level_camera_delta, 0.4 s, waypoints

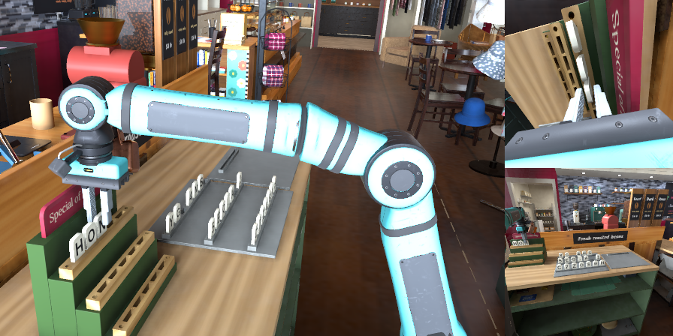R -273 437 829, 0 100 2, -98 0 18, 20. Base. Camera 624, 2 36 93, 100 -5 0

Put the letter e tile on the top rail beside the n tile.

R510471516 B500500500
